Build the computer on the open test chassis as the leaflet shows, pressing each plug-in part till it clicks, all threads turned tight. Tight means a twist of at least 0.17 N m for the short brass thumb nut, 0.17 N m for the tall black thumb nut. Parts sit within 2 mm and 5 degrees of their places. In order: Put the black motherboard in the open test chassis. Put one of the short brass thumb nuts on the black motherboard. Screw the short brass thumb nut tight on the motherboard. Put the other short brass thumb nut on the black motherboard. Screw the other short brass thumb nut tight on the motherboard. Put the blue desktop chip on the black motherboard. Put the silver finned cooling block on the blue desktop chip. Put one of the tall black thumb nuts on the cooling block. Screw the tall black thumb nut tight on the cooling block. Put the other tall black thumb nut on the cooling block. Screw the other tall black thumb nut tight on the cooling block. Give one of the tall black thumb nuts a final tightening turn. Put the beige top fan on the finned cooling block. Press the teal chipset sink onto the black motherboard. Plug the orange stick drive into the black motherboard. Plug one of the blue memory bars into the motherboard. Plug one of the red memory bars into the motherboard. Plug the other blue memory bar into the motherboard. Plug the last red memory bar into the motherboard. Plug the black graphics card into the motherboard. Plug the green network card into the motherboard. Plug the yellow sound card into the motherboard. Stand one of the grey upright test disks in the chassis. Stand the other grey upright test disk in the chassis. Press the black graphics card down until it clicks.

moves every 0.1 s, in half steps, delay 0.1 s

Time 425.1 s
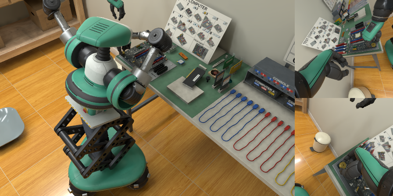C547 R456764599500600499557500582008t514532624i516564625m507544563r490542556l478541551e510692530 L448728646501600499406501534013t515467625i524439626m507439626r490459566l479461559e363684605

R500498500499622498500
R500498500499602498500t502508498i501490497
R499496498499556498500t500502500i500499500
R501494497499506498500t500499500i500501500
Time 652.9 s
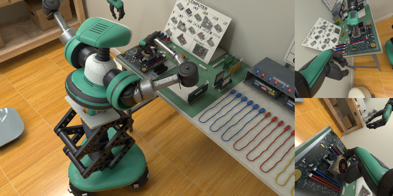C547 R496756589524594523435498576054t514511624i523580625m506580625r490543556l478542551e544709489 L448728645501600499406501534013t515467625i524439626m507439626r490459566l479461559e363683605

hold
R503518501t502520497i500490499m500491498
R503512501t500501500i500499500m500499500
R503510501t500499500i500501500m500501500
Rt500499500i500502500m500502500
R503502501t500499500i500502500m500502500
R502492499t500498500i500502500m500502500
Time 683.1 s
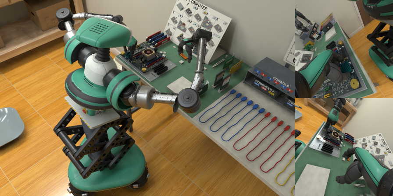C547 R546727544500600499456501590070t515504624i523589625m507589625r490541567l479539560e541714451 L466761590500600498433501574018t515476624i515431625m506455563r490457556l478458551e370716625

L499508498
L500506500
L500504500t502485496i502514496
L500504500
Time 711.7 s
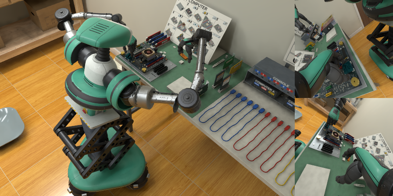C547 R546727544500600499456501590070t515504624i523589625m507589625r490541567l479539560e541714451 L466758591501600497433503574030t515484624i514422625m507456574r490460566l479461560e369715625

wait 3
L500498500
L500496500
L500494500
L500488500
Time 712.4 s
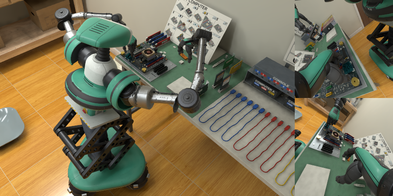C547 R546727544500600499456501590070t515504624i523589625m507589625r490541567l479539560e541714451 L466758591501600497433503574031t515485624i514422625m507456574r490460566l479461560e369715625

L500482500
L500478500
L499474498
L499474498
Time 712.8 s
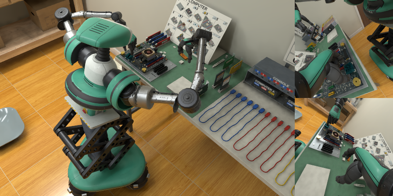C547 R546727544500600499456501590070t515504624i523589625m507589625r490541567l479539560e541714451 L466753591501600497433503574031t515485624i514422625m507456574r490460566l479461560e369714625

L500480500
L500490500
L500496500
hold
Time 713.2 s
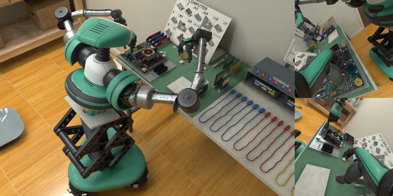C547 R546727544500600499456501590070t515504624i523589625m507589625r490541567l479539560e541714451 L466751591501600497433503574031t515485624i514422625m507456574r490460566l479461560e369713624

hold
L500504500t500499500i500501500
L499508498500498500500
L501516497
L500524496501496502500
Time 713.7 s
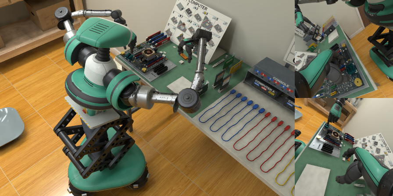C547 R546727544500600499456501590070t515504624i523589625m507589625r490541567l479539560e541714451 L466752591501600497432503574029t515484624i514422625m507456574r490460566l479461560e369713625

L500528496
L500526496
L501524497502498499500
L500522500
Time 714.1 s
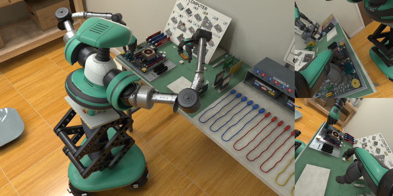C547 R546727544500600499456501590070t515504624i523589625m507589625r490541567l479539560e541714451 L466759590500600498431502572029t515484624i514422625m507456574r490460566l479461560e369714625

L500516500
L500510500
hold
L500502500
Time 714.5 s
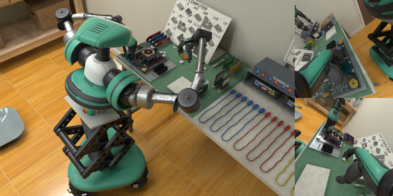C547 R546727544500600499456501590070t515504624i523589625m507589625r490541567l479539560e541714451 L466761590500600498431502572029t515484624i514422625m507456574r490460566l479461560e369715625

Lt500497500i500503500
Lt500495500i500505500
Li500505500
Lt500496500i500505500
Lt500496500i500505500
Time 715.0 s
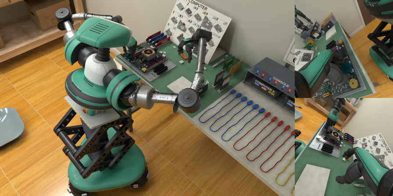C547 R546727544500600499456501590070t515504624i523589625m507589625r490541567l479539560e541714451 L466761590500600498431502572022t515479624i515427625m507456574r490460566l479461560e369715625

Lt500496500i500506500
Lt500496500i501500500
Lt500499499i501504499
Lt500494499i501509498m500500499r500500499l500500499
Lt501490498i501514497m500500497r500500497l500500497
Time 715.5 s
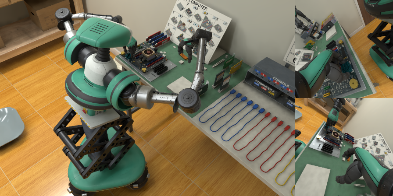C547 R546727544500600499456501590070t515504624i523589625m507589625r490541567l479539560e541714451 L466761590500600498431502572019t515477624i515428626m507456574r490460566l479461560e369715625

Lt501488498i502515497l501500497
Lt501488497m500500497r500500497
Lm500500497r500500497l501499498
Lm500500497l501500498
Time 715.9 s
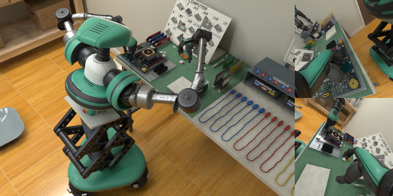C547 R547727544500600499456501590070t515504624i523589625m507589625r490541567l479539560e541714451 L466761590500600498431502572017t515476624i515430626m507456570r490460562l479460556e369715625

Lm500500497r500500497l500500498
Lm500500497r500500497l500500498
L500500500500502500500
L500502500500504500500m500500497r500499497l500499498
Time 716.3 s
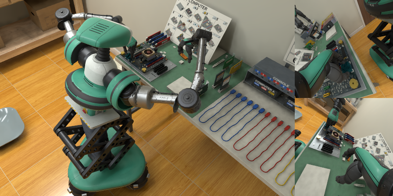C547 R547727544500600499456501590070t515504624i523589625m507589625r490541567l479539560e541714451 L466761590500600498431502572017t515476624i515430626m507456567r490460559l479460554e369715625

L500504500500506500500
L500504500500506500500
L500502500500506500500m500499498r500499499l500499498
L500502500500506500500
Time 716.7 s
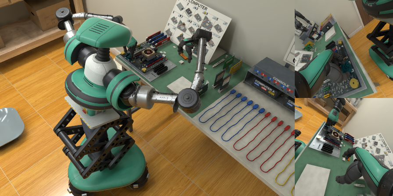C547 R546727544500600499456501590070t515504624i523589625m507589625r490541567l479539560e541714451 L466761590500600498434502575018t516476624i515430625m507456564r490459557l478459552e370714625

hold
L500502500500504500500r499498499
hold
L498502501501498502500
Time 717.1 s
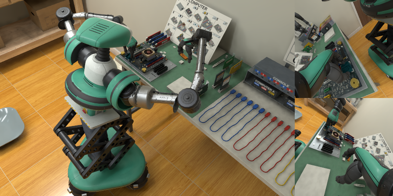C547 R546727544500600499456501590070t515504624i523589625m507589625r490541567l479539560e541714451 L466761590500600498436502577018t517476624i515430625m507455563r490458556l478458551e371714625

L498502501501496502500
L499502498500496500500
hold
L498502501
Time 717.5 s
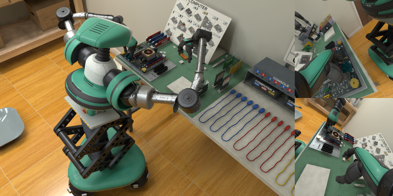C547 R546727544500600499456501590070t515504624i523589625m507589625r490541567l479539560e541714451 L466761590500600498434502575018t516476624i515430625m507455563r490457556l478458551e370714625

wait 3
L497502499
hold
L495502498
hold
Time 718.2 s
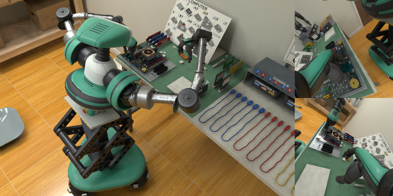C547 R547727544500600499456501590070t515504624i523589625m507589625r490541567l479539560e541714451 L466761590500600498434502575018t516476624i515430625m507455563r490457556l478458551e370714625

L495502498
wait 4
Lt500485497i502517496
Lt501484496i503518495
Li503518495
L497502497
hold
hold
L494502496499502503500
L491502493499504503500
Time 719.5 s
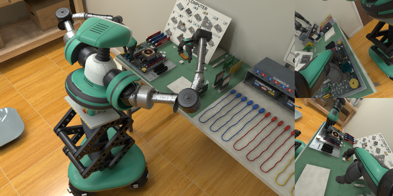C547 R547727544500600499456501590070t515504624i523589625m507589625r490541567l479539560e541714451 L466761590501600498434502575018t515476624i515430625m507455563r490457556l478458551e370715625

L490502491499506503500
L494502489
L498502490
L501502491
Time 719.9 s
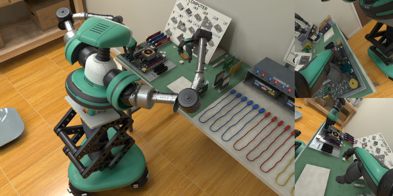C547 R547727545500600499456501590070t515504624i523589625m507589625r490541567l479539560e541714451 L466761589500600498435501576018t513476624i515431625m507455563r490457556l478458551e370714625

L503502492
L504502494
Lt503481496i502514496
L502502495
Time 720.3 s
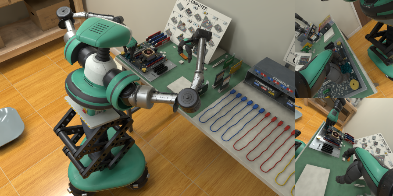C547 R546727545500600499456501590070t515504624i523589625m507589625r490541567l479539560e541714451 L466761589499600498435501576019t515479624i515433625m507455563r490457556l478458551e372713626

L503500497
L504500499
L503502501
L504502505
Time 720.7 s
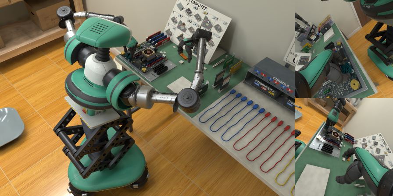C547 R546727544500600499456501590070t515504624i523589625m507589625r490541567l479539560e541714451 L467761589499600498436501577019t516479624i515433625m507455563r490457556l478458551e372713626

L500500504
L494500502
L490502502500498500500
L489502504500496500500
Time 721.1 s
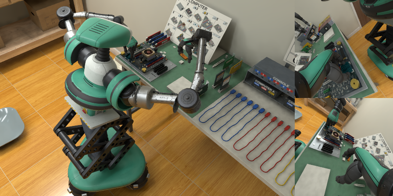C547 R547727544500600499456501590070t515504624i523589625m507589625r490541567l479539560e541714451 L466761590499600498436501576018t515476624i515430625m507455563r490457556l478458551e371714625

L489502504i502518496
L490502502
R498498501 L492502497t503487497i503520495
L497502493
